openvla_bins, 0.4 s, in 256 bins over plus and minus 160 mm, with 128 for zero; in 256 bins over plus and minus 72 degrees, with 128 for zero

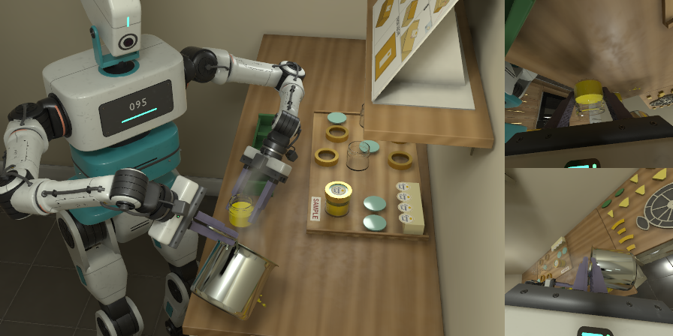R -48 140 1432, 68 40 62, -46 89 -7, 6. L -28 117 1843, -45 89 1, 76 39 -52, 66. Base. Camera 1290, -1 -79 -61

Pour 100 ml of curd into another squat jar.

128 128 128 128 128 128 0 118 126 166 129 137 135 112 128 128 128
